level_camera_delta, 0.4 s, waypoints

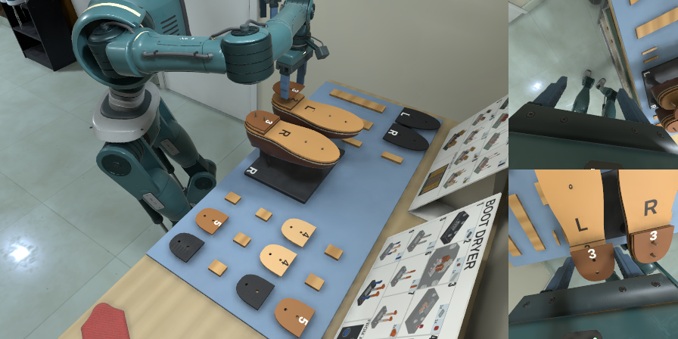R 103 563 896, 0 100 0, -57 0 -82, 73. L 42 507 1201, 1 100 1, 29 0 -96, 92. Base. Camera 786, 0 70 72, 100 0 0

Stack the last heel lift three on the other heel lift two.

R503505512500500499492 L500500500499501500501 B500500500
